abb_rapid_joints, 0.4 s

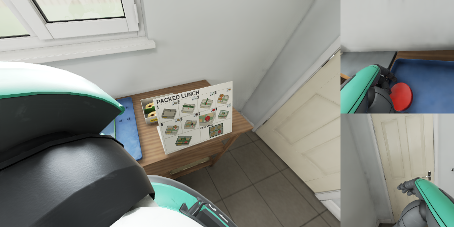R joints -11 124 37 137 52 -59 143, 472 -162 1376, 67 44 -60, 69 -65 30, 96, tips 15 -12 123, 21 106 124, 4 106 125, -13 107 122, -28 104 102. L joints 71 104 -132 71 -127 25 -62, 74 803 878, 11 2 -99, 24 -97 0, 49, tips 15 -3 124, 15 -90 126, 6 -44 74, -10 -40 66, -21 -39 59. Torso joints 398. Base. Head 40 48. Camera 65 50 1455, 50 43 -75, 64 -77 -1
T_ROB_R: MoveAbsJ [-11.3,124.3,36.9,137.1,52.4,-59.2,143.4], vmax, fine, tool0;
T_ROB_R: g_MoveTo 96.0;
T_ROB_R: Set_thumb [14.9,-12.0,123.1];
T_ROB_R: Set_index [21.1,105.6,124.2];
T_ROB_R: Set_middle [3.9,106.3,125.3];
T_ROB_R: Set_ring [-12.5,106.7,121.6];
T_ROB_R: Set_little [-28.1,104.4,102.2];
T_ROB_L: MoveAbsJ [70.7,104.3,-131.9,71.3,-127.4,24.6,-61.6], vmax, fine, tool0;
T_ROB_L: g_MoveTo 48.8;
T_ROB_L: Set_thumb [14.8,-3.2,124.3];
T_ROB_L: Set_index [15.0,-90.5,125.6];
T_ROB_L: Set_middle [6.2,-43.6,73.9];
T_ROB_L: Set_ring [-9.8,-40.4,66.0];
T_ROB_L: Set_little [-21.1,-38.7,59.4];
Set_torso [398.2];
Set_base [0.0,0.0,0.0];
Set_head [40.0,48.0];

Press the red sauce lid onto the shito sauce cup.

T_ROB_R: MoveAbsJ [-11.3,124.5,37.1,137.0,52.4,-59.3,143.5], vmax, fine, tool0;
T_ROB_L: MoveAbsJ [70.7,104.0,-132.3,71.0,-127.1,24.4,-61.4], vmax, fine, tool0;
T_ROB_L: g_MoveTo 22.3;
T_ROB_L: Set_thumb [15.2,-15.5,124.2];
T_ROB_L: Set_index [15.3,-76.7,125.3];
T_ROB_L: Set_middle [6.2,-43.6,73.0];
T_ROB_L: Set_ring [-10.0,-40.6,65.8];
T_ROB_L: Set_little [-21.0,-39.1,58.4];
